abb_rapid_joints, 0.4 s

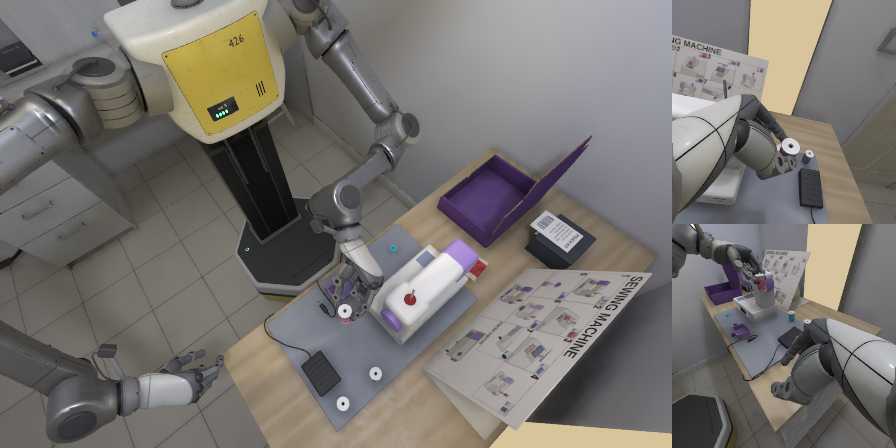R joints 86 78 -146 92 26 45 84, 517 -392 164, -35 48 -80, 81 59 -1, 17, tips 15 27 134, 16 74 135, 6 47 80, -11 43 71. L joints 43 22 -61 107 1 -68 120, 646 -96 228, 25 -70 -67, -94 -34 0, 11, tips 15 -30 134, 17 -67 136, 7 -48 69, -11 -45 61. Torso joints 783. Base. Camera 805 -187 901, -44 26 -86, 62 78 -8
T_ROB_R: MoveAbsJ [86.1,77.8,-145.7,91.9,25.9,45.4,84.2], vmax, fine, tool0;
T_ROB_R: g_MoveTo 16.9;
T_ROB_R: Set_thumb [14.7,27.3,134.1];
T_ROB_R: Set_index [16.2,74.1,135.1];
T_ROB_R: Set_middle [6.5,46.7,80.0];
T_ROB_R: Set_ring [-10.8,43.5,71.0];
T_ROB_L: MoveAbsJ [42.7,21.7,-60.7,107.0,1.1,-67.8,120.0], vmax, fine, tool0;
T_ROB_L: g_MoveTo 11.2;
T_ROB_L: Set_thumb [15.2,-29.9,134.1];
T_ROB_L: Set_index [17.4,-67.1,135.6];
T_ROB_L: Set_middle [7.0,-47.5,69.3];
T_ROB_L: Set_ring [-10.6,-45.1,61.4];
Set_torso [783.2];
Set_base [0.0,0.0,0.0];

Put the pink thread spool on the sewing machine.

T_ROB_R: Set_thumb [14.3,27.3,134.0];
T_ROB_R: Set_index [15.8,74.3,135.0];
T_ROB_R: Set_middle [6.3,46.6,79.5];
T_ROB_R: Set_ring [-10.8,43.3,70.7];
T_ROB_L: MoveAbsJ [47.3,28.4,-53.7,116.6,10.8,-76.7,118.1], vmax, fine, tool0;
T_ROB_L: g_MoveTo 0.0;
T_ROB_L: Set_thumb [17.1,-48.4,129.2];
T_ROB_L: Set_index [19.8,-50.2,130.3];
T_ROB_L: Set_middle [7.0,-48.5,67.3];
T_ROB_L: Set_ring [-10.6,-45.6,60.5];
